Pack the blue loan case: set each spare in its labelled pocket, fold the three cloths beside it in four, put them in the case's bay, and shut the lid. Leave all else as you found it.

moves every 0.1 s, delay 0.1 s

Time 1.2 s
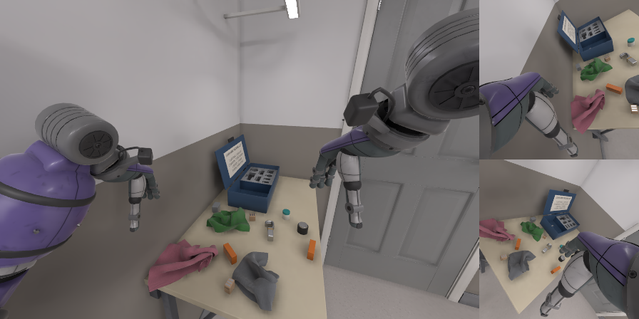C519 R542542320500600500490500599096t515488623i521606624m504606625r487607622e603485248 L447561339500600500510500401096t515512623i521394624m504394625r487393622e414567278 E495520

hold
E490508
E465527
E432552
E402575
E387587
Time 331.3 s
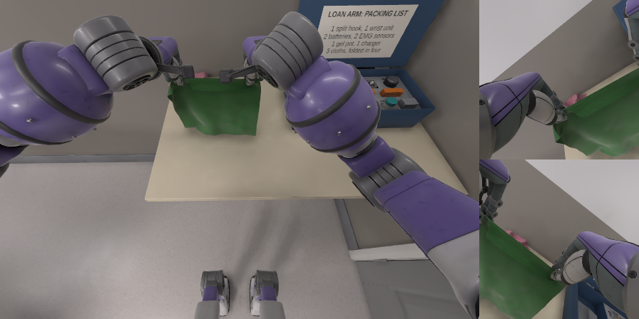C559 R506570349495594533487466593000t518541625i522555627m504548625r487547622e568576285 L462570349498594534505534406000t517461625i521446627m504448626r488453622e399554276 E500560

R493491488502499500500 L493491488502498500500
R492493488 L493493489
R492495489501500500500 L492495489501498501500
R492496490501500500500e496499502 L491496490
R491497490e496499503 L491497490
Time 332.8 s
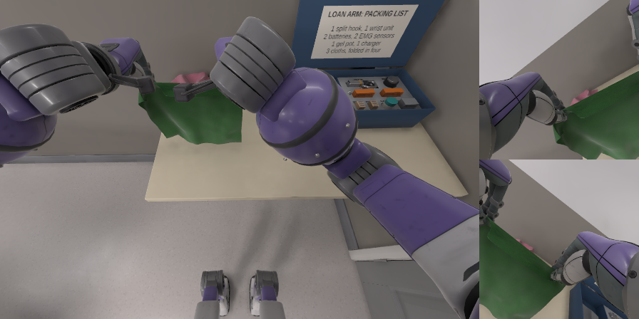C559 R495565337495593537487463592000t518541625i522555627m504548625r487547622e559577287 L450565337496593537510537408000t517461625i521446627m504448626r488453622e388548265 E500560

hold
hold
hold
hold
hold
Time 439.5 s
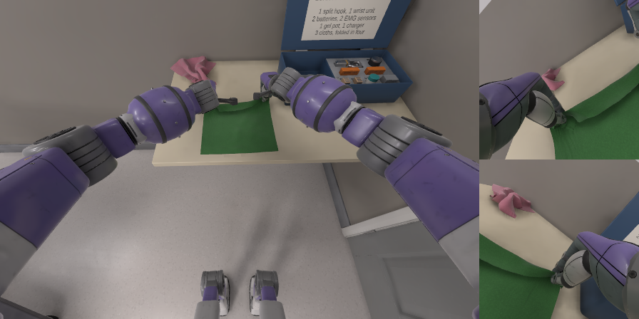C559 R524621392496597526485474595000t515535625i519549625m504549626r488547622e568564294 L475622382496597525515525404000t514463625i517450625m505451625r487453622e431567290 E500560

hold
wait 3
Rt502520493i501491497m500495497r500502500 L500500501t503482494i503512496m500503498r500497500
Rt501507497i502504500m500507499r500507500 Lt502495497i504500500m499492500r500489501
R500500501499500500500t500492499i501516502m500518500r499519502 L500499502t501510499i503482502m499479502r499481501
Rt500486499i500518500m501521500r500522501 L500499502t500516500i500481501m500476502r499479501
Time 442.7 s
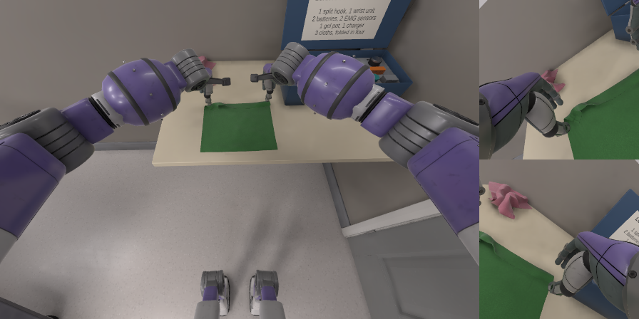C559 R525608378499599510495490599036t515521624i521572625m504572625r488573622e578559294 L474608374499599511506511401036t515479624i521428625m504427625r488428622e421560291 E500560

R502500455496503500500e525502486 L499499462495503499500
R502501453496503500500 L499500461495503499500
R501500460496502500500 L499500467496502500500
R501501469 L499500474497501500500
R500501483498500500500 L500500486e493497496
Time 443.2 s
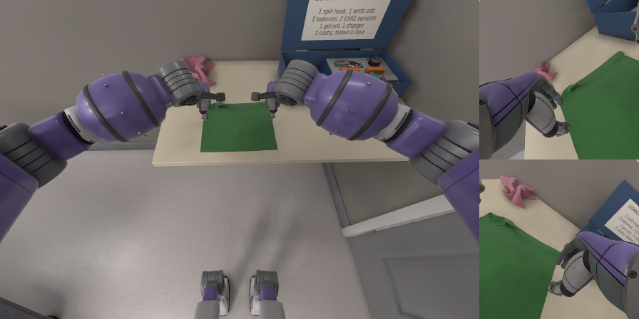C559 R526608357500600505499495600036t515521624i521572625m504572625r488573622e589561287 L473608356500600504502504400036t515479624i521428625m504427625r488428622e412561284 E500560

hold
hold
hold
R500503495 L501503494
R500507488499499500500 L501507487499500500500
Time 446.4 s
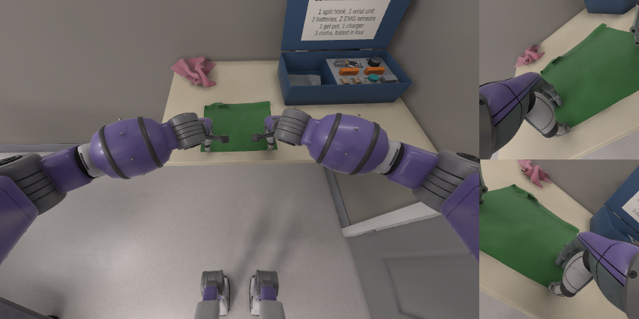C559 R526628344500600500496500600035t514521624i521571625m504571625r488572622e591569280 L474628341500600501505501400035t515479624i521429625m504429625r488428622e411569277 E500560

R500504500i500495500r500495500 L500504499i500505500m500505500r500505500
Rt500505500i500495500m500495500r500495500 Lt500496500i500505500m500505500r500505500
Ri500495500r500495500 Lt500496500i500505500m500505500r500505500
R501503500t500505500i500495500m500496500r500495500 L499504500t500496500i500505500m500505500r500505500
Rt501505500i500495500m500495500r500495500 Lt500495500i500506500m500505500r500505500
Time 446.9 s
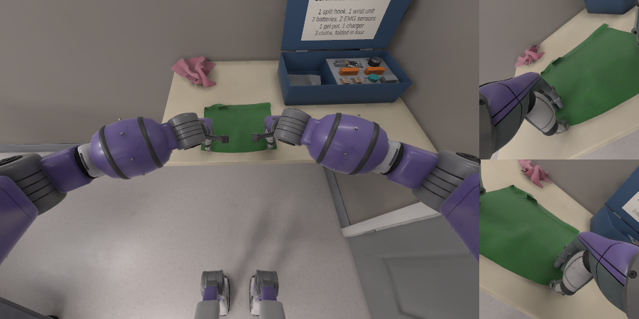C559 R526628344500600500496500600023t514525624i521563625m504564625r488563622e591569280 L475628341501600501505501400023t515474624i521436626m504437625r488437622e411569277 E500560

R501504500t501506500i500495500r500495500 Lt500495500i500506500m500505500r500505500
Rt501506500i500494500m500495500r500495500 Lt500494500i500507499m500505500r500505500
Rt500506500i500494500m500495500r500495500 Lt500494500i500508499m500505500r500505500
Rt500506500i500494500m500495500r500495500 L499504499499500501500t500494500i500506500m500505500r500505500
Rt500506500i500494500m500495500r500495500 L499504500t501494500i500505500m500505500r500506500
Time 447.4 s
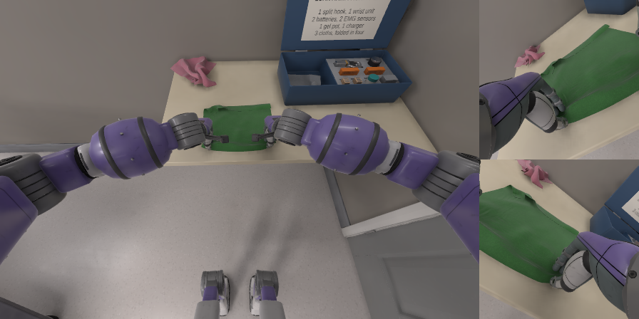C559 R526628344500600500496500600009t515532625i521555626m504557625r488556622e591569280 L474628341500600500505500400008t515468625i521445626m504445625r488445622e411569277 E500560

Rt500506500i500494499m500495500r500495500 Lt500494500i500506500m500505500r500506500
Rt500506500i500493499m500495500r500495500 Lt500494500i500506499m500505500r500506500
Rt500507499m500494499r500495500 Li500506499m500505500r500505500
Rt500503499m500494499r500496500 L499504500t501494498i500504499m500502499
Rt500505499i500498500m500498499 Lt501486496i499508497m501504498
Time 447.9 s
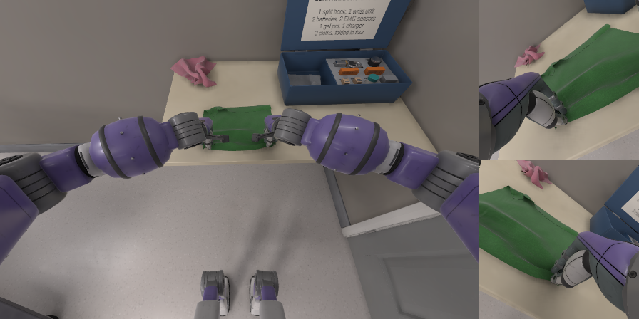C559 R526627344500600501496499600001t515535625i521551626m504552626r487548622e591569280 L474627341500600500504500400000t515465626i521450625m504451626r487453622e411569277 E500560

Rt501512496i499495498m500497498 L499504500t502479493i499510496m501505497
R501504499t501519494i499492497m501496498 Lt502477492i498511495
Rt502523492i499490496m501494497
Lm500506497
Li500512495
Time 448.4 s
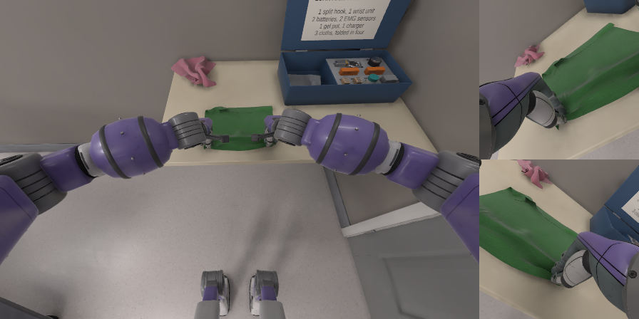C559 R526627344499600501496499600000t516536625i522549625m505551625r487547622e591569279 L475628341500600500504500400000t514463625i519450625m504450625r488453622e411569277 E500560

hold
R501505500i498490496 L499504500
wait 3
R502504499
hold
hold
R501504500
hold
R501505500
hold
hold
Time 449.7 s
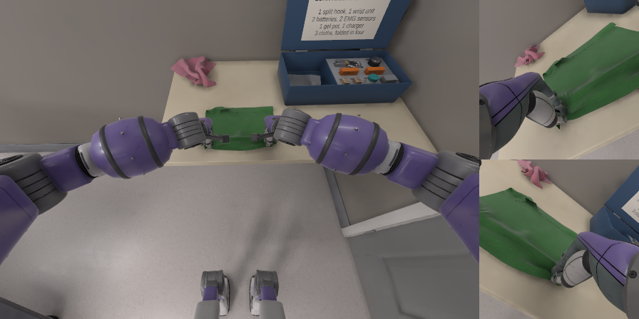C559 R526627344499600501496499600000t515536625i521549625m505551625r487547622e591569279 L475628341500600500505500400000t516463625i522450626m504450625r488453622e411569277 E500560

R502504499
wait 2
R501498499501500499500 L500498499501500500500
R500490498502501499500 L500490499502501500500
R499480498503502500500 L500479499504502500500
R499472497504502500500 L500472498504502500500
R499468495505502500500t502522492 L500468497505502500500
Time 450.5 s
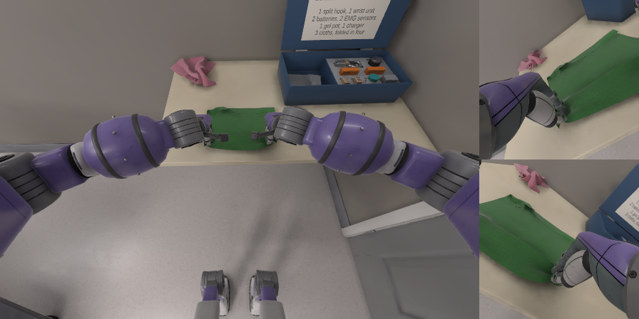C559 R525620342500600505498495600000t515536625i521549625m505552626r487547622e593568279 L475620340500600505502505400000t516462625i522450626m504451625r488453622e408567277 E500560

R500467494506501500500 L501467497506501501500
R500467494506500499500e508489502 L501466496506500501500e493489503
R500466493506500499500e507488503 L500466495506500500500e493488503
R500465492507500500500e507490502 L500465494506500500500e493489502
R500465491507500500500e506491501 L500465493507500500500e494491501
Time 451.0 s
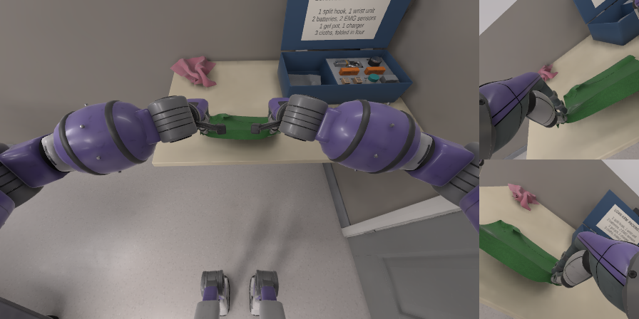C559 R525601339500599517498483599000t515536625i521549625m505552626r487547622e597563279 L475601338500599517501517401000t516462625i522450626m504451625r488453622e405562277 E500560

R500466491506500500500 L501466491506500500500e495491502
R500466491506500500500 L501466491506500500500
R500469491505500500500 L500469491506500500500
R500471491505500500500 L500471491506500500500
R500477492504500500500 L500478493504500500500
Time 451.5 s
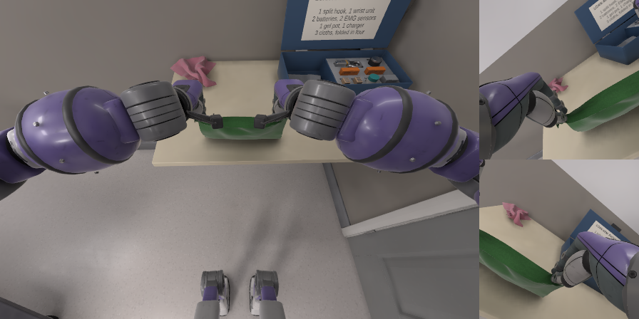C559 R525584335500596528498472596000t515537625i521549625m505551625r487547622e599558280 L475584334500596528501528404000t516462625i522450626m504451625r488453622e403558278 E500560

R500484494503500500500 L500484495503500500500
R500492497 L500492497
L500497499
hold
hold
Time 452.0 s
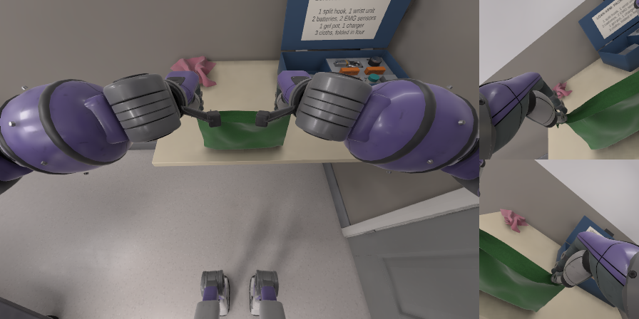C559 R525579333500595530499470595000t515537625i521549625m505551625r487547622e599557281 L475579333500595531501531405000t516462625i522450626m504451625r488453622e402557279 E500560

hold
R500500500
hold
B497500500
B487500500
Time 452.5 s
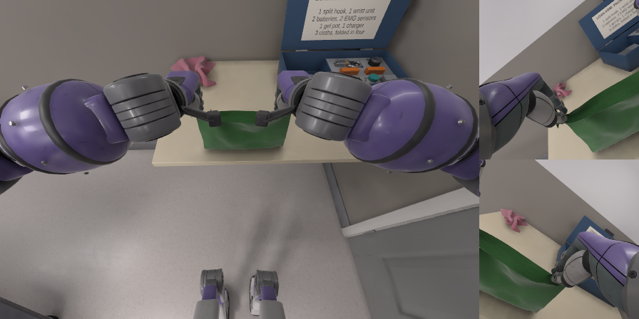C559 R525579333500595530498470595000t515537625i521549625m505551625r487547622e599557281 L475579333500595531501531405000t516462625i522450626m504451625r488453622e403557278 E500560

B473500501
R500498497501500500500 B460500502
R500498496 B454500502
B460500501
B475500500
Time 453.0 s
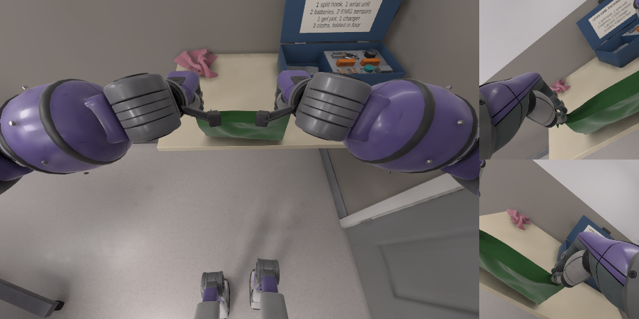C559 R525579334500595531498469595000t515537625i521549625m505551625r487547622e599558282 L475579333500595531501531405000t516462625i522450626m504451625r488453622e403557280 E500560

hold
hold
hold
hold
hold
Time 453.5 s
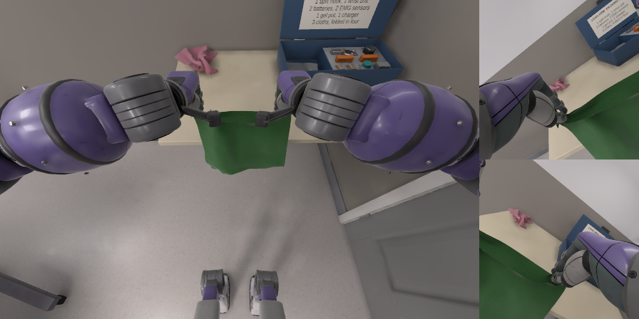C559 R525579333500595531499469595000t515537625i521549625m505551625r487547622e599558281 L475579333500595531501531405000t516462625i522450626m504451625r488453622e403557279 E500560

hold
hold
hold
hold
hold
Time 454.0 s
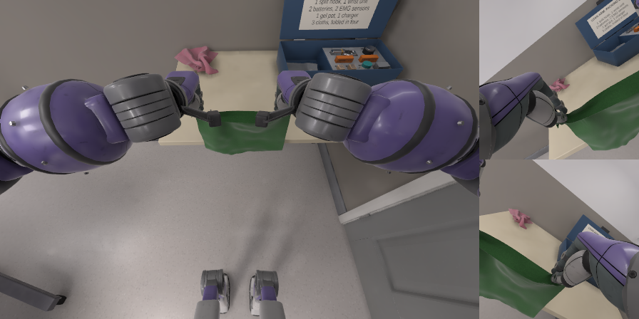C559 R525579333500595531499469595000t515537625i521549625m505551625r487547622e599558281 L475579333500595531501531405000t516462625i522450626m504451625r488453622e403557279 E500560

hold
hold
hold
hold
hold
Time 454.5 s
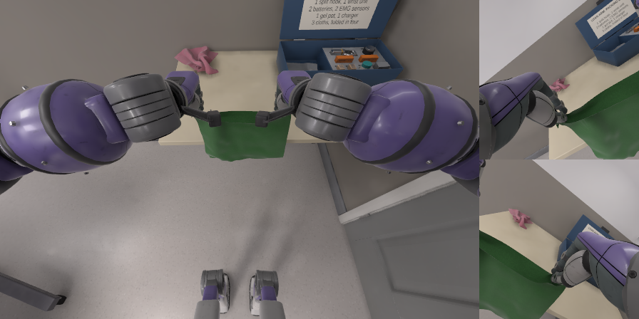C559 R525579333500595531499469595000t515537625i521549625m505551625r487547622e599558281 L475579333500595531501531405000t516462625i522450626m504451625r488453622e403557279 E500560

hold
hold
R500507500499500500500 L500507500499500500500
R500515500498500500500 L500515500498500500500
R501523501497500500500 L501523501497500500500
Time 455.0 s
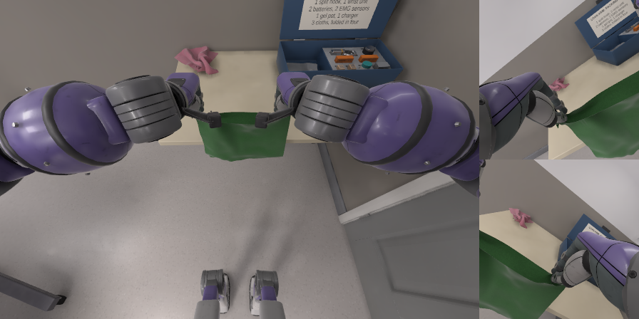C559 R525582333500596529498471596000t515537625i521549625m505551625r487547622e599559280 L475582333500596529501529404000t516462625i522450626m504451625r488453622e403558278 E500560

R501528502496501500500 L501528502496500500500
R500531502495501500500 L501531502495501500500
R500532502495500500500e499507495 L500532503495501500500e501507495
R500532505496500500500e499506496 L500532506495500500500e502506497
R500530511496500500500 L500531511496500500500e504507499
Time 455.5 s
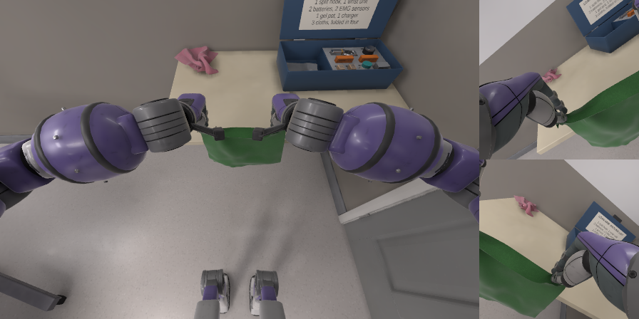C559 R525599335500598521499479598000t515537625i521549625m505551625r487547622e598563277 L476599334500598521501521402000t516462625i522450626m504451625r488453622e404563276 E500560

R500526518497500501500 L500526519497500500500e506506502
R500519524498500501500 L499519524498500500500e508503505
R500512527 L500512527499500500500e509501508
R500506528 L500507527e509499509
R500503524500500500500 L500503524
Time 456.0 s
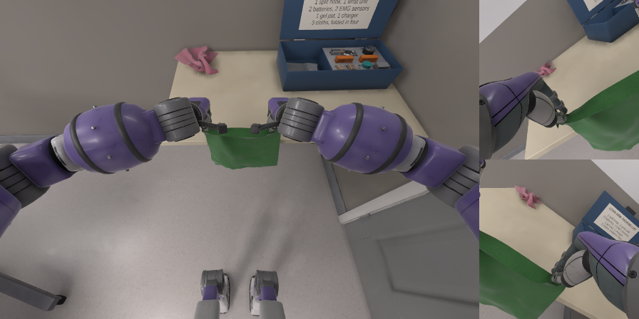C559 R525608347500598517499483598000t515537625i521549625m505551625r487547622e594565280 L475608346500599517501517401000t516462625i522450626m504451625r488453622e408564279 E500560

R500501519 L499500519
R500500510 L500500510
hold
hold
hold
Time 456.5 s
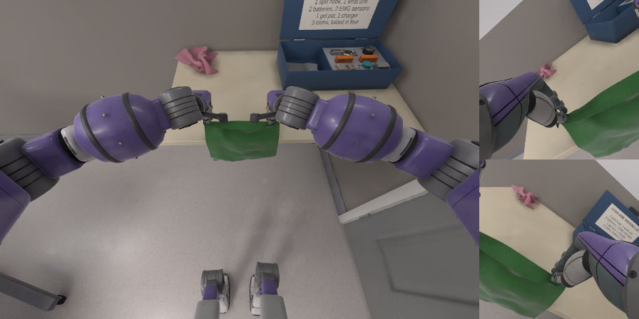C559 R525608352500598517499483598000t515537625i521549625m505551625r487547622e592565282 L475608352500598517501517402000t516462625i522450626m504451625r488453622e410564280 E500560

hold
hold
B506500500
B518500500
B534500499
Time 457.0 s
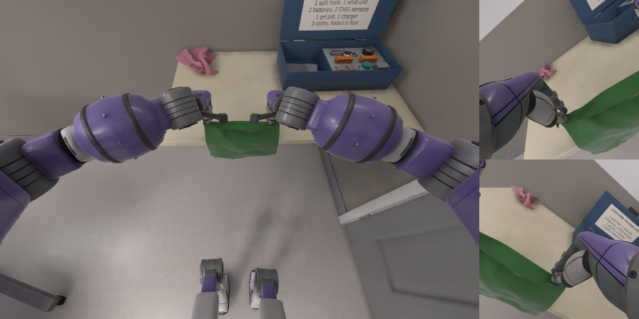C559 R525608352500598518499482598000t515537625i521549625m505551625r487547622e592565283 L475608352500598518501518402000t516462625i522450626m504451625r488453622e409564282 E500560

B547500499
B556500499
R500501502 B557500499
B552500499
B544500499
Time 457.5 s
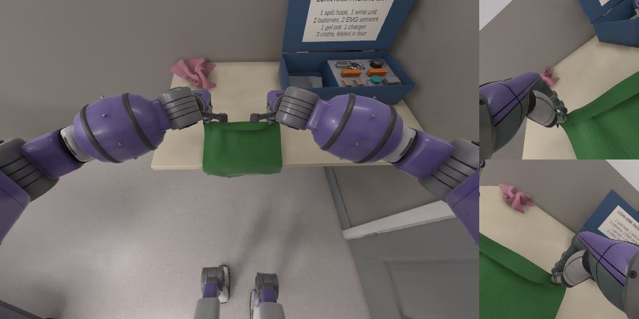C560 R525608352500598517499483598000t515537625i521549625m505551625r487547622e592565281 L475608351500598517501517402000t516462625i522450626m504451625r488453622e410564280 E500560

B531500500
B514500500
hold
hold
hold
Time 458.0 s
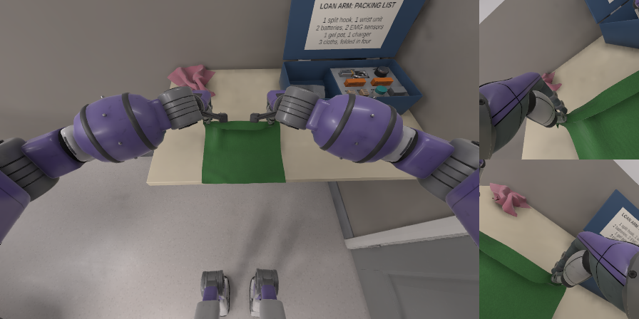C559 R525608352500598518499482598000t515537625i521549625m505551625r487547622e592565282 L475608352500598518501518402000t516462625i522450626m504451625r488453622e410564281 E500560

hold
hold
hold
hold
hold
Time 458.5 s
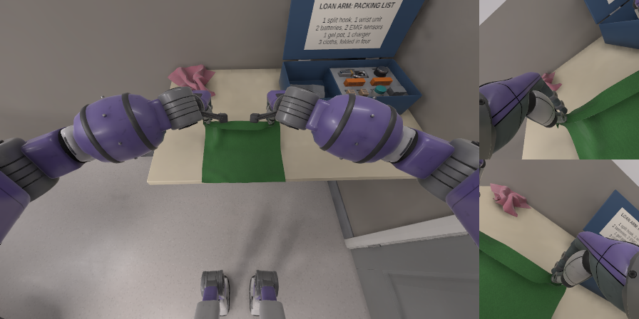C559 R525608352500598517499483598000t515537625i521549625m505551625r487547622e592565282 L475608352500598518501518402000t516462625i522450626m504451625r488453622e410564280 E500560

R500500504 L500500504
R500499508 L500499508
R499499512499500500500 L500499511499500500500
R499499514 L499499514
R499498517499500500500 L499498518499500500500
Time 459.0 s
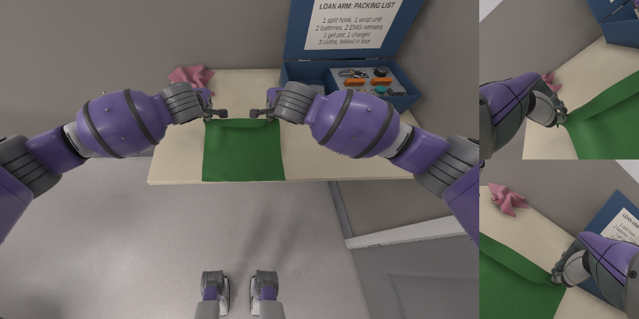C559 R525608356500599516499484599000t515537625i521549625m505551625r487547622e590564284 L475608356500599517501517401000t516462625i522450626m504451625r488453622e411563282 E500560

R500499518499500500500 L499499519499500500500
R500499518499500500500 L499499518499500500500
R500499517499500500500 L500499516499500500500
R499498514 L499499513499500500500
R500499510 L500499509
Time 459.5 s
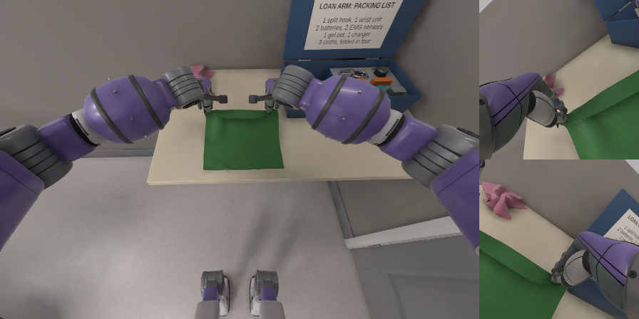C559 R525608365500599514499486599000t515537625i521549625m505551625r487547622e586563288 L475608365500599514501514401000t516462625i522450626m504451625r488453622e415562286 E500560

L500499505
hold
hold
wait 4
R500501500
hold
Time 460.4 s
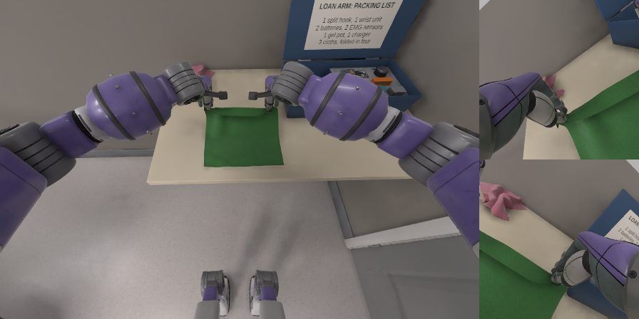C559 R525607366500599515499485599000t515537625i521549625m505551625r487547622e585563288 L475607366500599514501514401000t516462625i522450626m504451625r488453622e416562286 E500560

R500500500499500500500
hold
hold
hold
R500499495 L500499496
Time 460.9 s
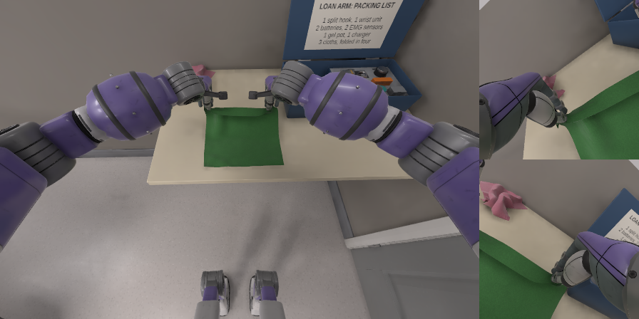C559 R525607366500599514499486599000t515537625i521549625m505551625r487547622e585563288 L475607366500599514501514401000t516462625i522450626m504451625r488453622e416562286 E500560

R501498491500499500500 L501498491499499500500
R502498486e510497496 L501497485e494498497
R503498483499499500500 L502497482499499500500e492498496
R502498481 L502498480
R502499480499499500500 L502500479499499500500
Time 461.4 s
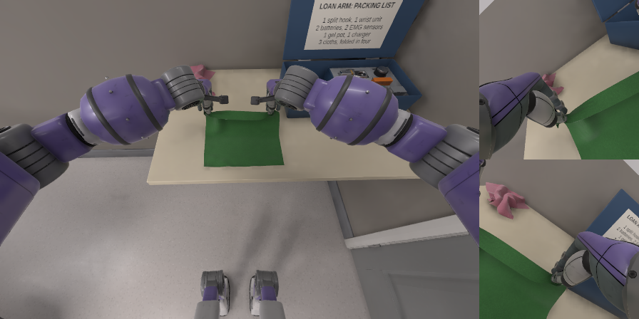C559 R526606359500599513498487599000t515537625i521549625m505551625r487547622e590562286 L475606358500599513502513401000t516462625i522450626m504451625r488453622e413562284 E500560

R502501479498499500500 L502501478498499500500
R503504479 L502503478
R502507480498499500500 L501507479498499500500
R502510480 L501511480
R501512482498499500500 L502512481498499500500
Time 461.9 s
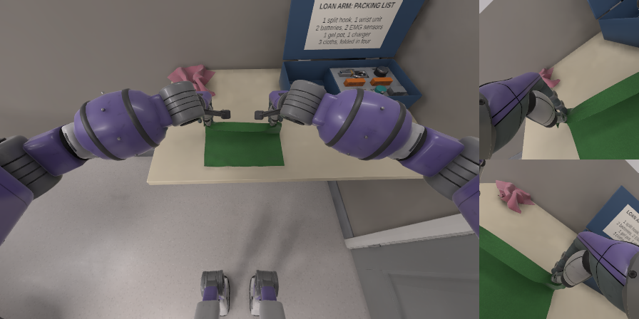C559 R527609348499599511496489599000t515537625i521549625m505551625r487547622e594564281 L476609347500599511504511401000t516462625i522450626m504451625r488453622e410565280 E500560

R501514482498499500500 L502513482
R502515484498499499500 L502515484498500500500e498504495
R501516485498500499500 L501516485497500500500
R501515488498500500500 L501515487
R501516490498500500500e502502496 L501516488498500500500
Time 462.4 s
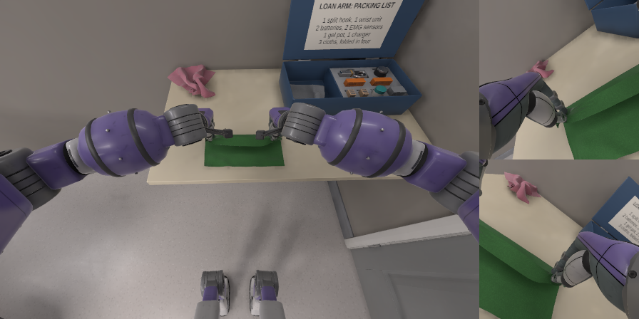C559 R527617339500600507495493600000t515537625i521549625m505551625r487547622e596567276 L477616338500600507505507400000t516462625i522450626m504451625r488453622e409568277 E500560

R501513492498500500500 L501514491498500500500
R501510495 L500510495
R500506497 L500506497
hold
R500500500
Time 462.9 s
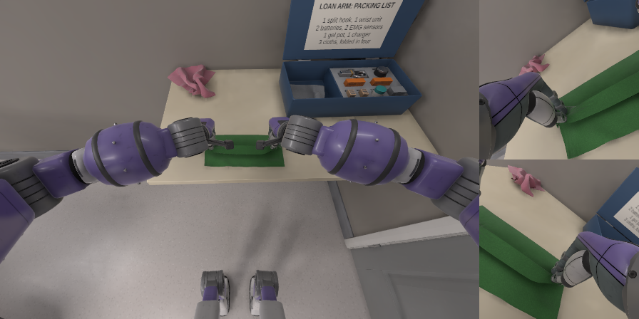C559 R528621337500600505495495600000t515537625i521549625m505551625r487547622e597568275 L477621335500600505505505400000t516462625i522450626m504451625r488453622e410570276 E500560

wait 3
R500501499 L500501500
R501502498 L500502499
R501504496499501500500 L501504497499501500500
R501505495 L501504496
R500505495499501500500 L500505496499501500500
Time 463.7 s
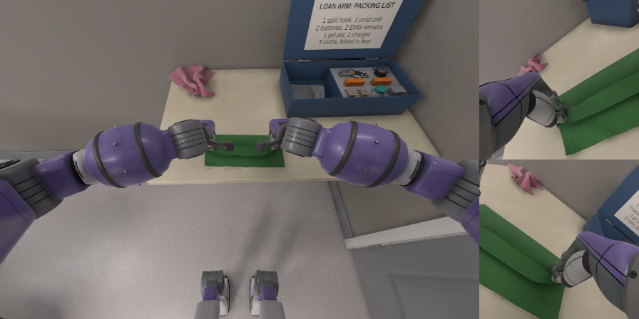C559 R528623335500600505496495600000t515537625i521549625m505551625r487547622e597568274 L478623334500600505504505400000t516462625i522450626m504451625r488453622e410570275 E500560

R501505495 L500505496
R500504496 L500504497
R501503497 L501503497
hold
L500501499499501500500
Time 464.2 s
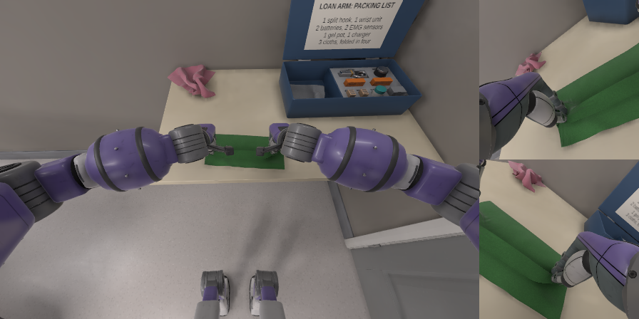C559 R528625334500600504497496600000t515537625i521549625m505551625r487547622e597569273 L478624332500600504503504400000t516462625i522450626m504451625r488453622e409571274 E500560

L500500500
L500500501500500500500
hold
L500500500t501481493
Rt502514494i500496498m500499498r499505501 Lt501487495i498506497m500500499r499495500
R500500499t501498498i500511501m499511500r499516501 L500500499t500503499i499488502m500489501r499487501
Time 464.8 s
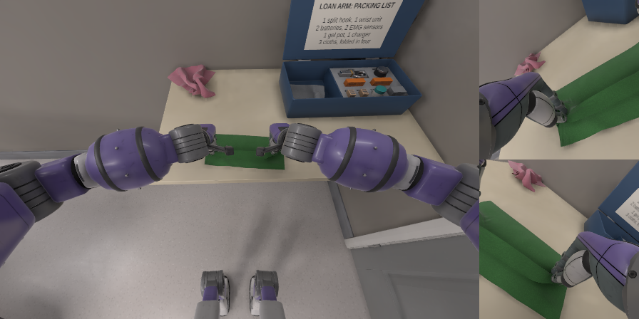C559 R528625334500600504497496600000t515537625i521549625m505551625r487548622e597569273 L478624333500600503503503400000t516461625i522450626m504451625r487452622e409571274 E500560

Rt500484500i500522501m499520501r499525500 L499500498t499517500i500479500m500478501r499477501
R500500498t500481500i500524499m500517500r500518499 L499500498t499521500i499480500m501481500r500477501
R500500497m500514500r501509499 L500500498i499485499m501488499r501486499
R500500497t500493500r501506499 L500500497m500492500r501493498
R500500497i500502500 L500500497m500495500
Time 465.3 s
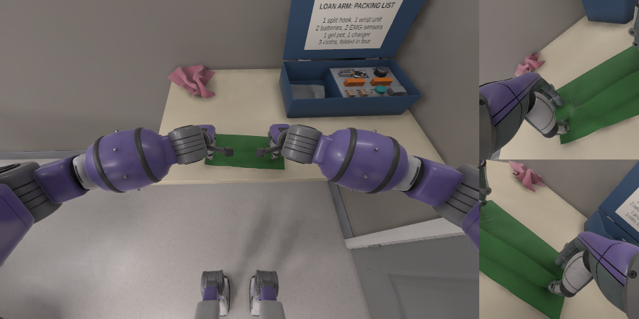C559 R528625332500600504497496600039t515520624i521574625m504574625r487571622e597569273 L478624331500600503503503400038t515480624i521426626m504429625r487427622e409571274 E500560

R500500497m500501500 L500500497r500498500
R500500497 L500500497
R500500498499500500500 L500500497
R500500498 L500500498
R500500498 L500500498
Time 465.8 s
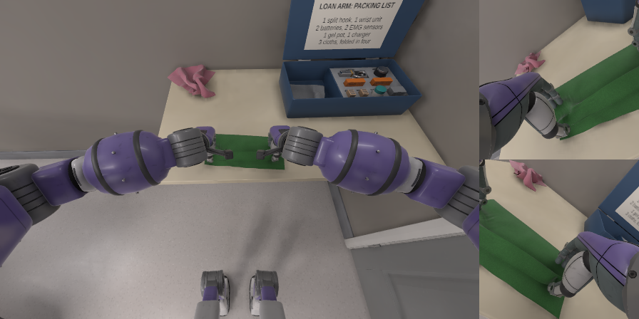C559 R528624331500600503497497600040t515519625i521575625m504575625r487575621e598569272 L478624330500600504503504400041t515481624i521425626m504425625r487425622e409571273 E500560

R500500498 L500500498
R500500498
L500500499
hold
hold
R501495500 L499491500500502500500
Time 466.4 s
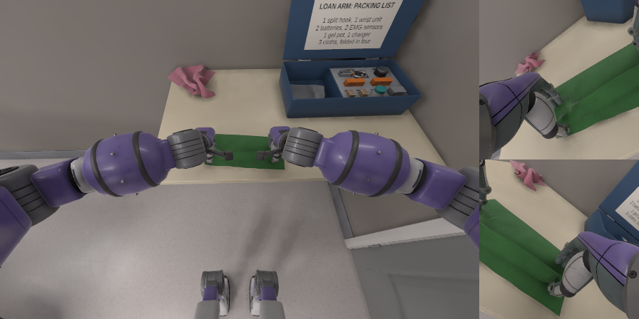C559 R528624330500600503497497600040t515519625i521574625m504575625r487575621e598569272 L478624329500600504503504400041t515481624i521425626m504425625r487425622e408571273 E500560

R502489500500499500500 L497482500499504500500e493488504
R503483500499498500500 L495477501499506500500e489484505
R504479501499497500500 L494478501499508500500e487483502
R505480501499495500500 L493482500499512500500
R506482501499493500500 L492486501499515500500
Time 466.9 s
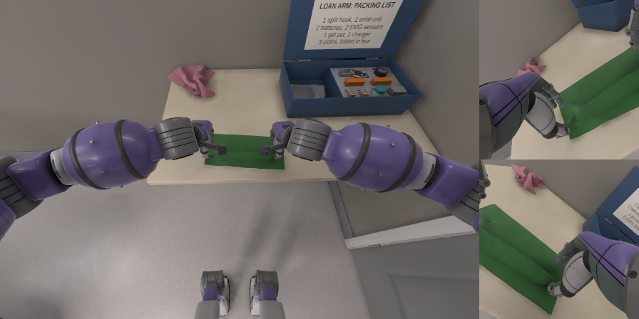C559 R530617330500600502493498600040t515519625i521574625m504575625r487575621e601565273 L476615329500600502492502400041t515481624i521425626m504425625r487425622e402564273 E500560

R509486500499491500500 L490490501499516500500
R511487501500490500500 L490491503500515500500
R513487503500490500500 L489492503499515500500
R515488503499490500500 L489494503499515500500
R517490503499490500500 L488495503500516500500
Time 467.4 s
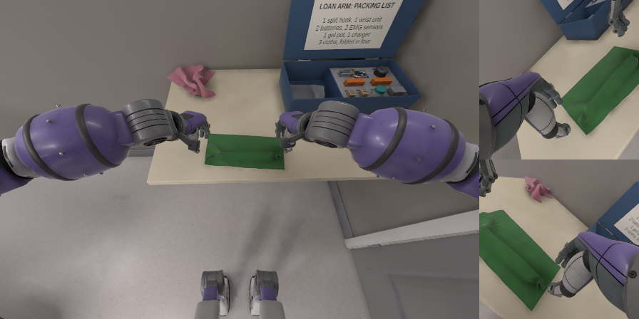C559 R535609331500600501477499597040t515519625i521574625m504575625r487575621e609557270 L470610330500600501464501407041t515481624i521425626m504425625r487425622e394555270 E500560

R519492503499490500500 L487496504500516500500
R519494504500491500500 L487497504499514500500
R519496504500491500500 L488498504499513500500
R515498503499493500500 L490499503500511500500
R512499502499495500500 L493499503500508500500
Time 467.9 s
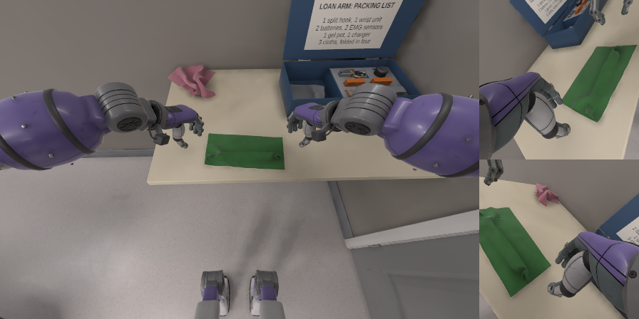C559 R545606333500600500460500592040t515519625i521574625m504575625r487575621e615550265 L464608332500600500441500419041t515481624i521425626m504425625r487425622e390549267 E500560

R507500501 L496500502
hold
R500500500
hold
R499500500t500498500i500503500m500502500r500503500 Lt500502500i500497499m500497500r500497500
R495501501500502500500t500492500i500508500m500508500r500508500e498500505 L504500501500498500500t500508500i500492499m500492500r500492500
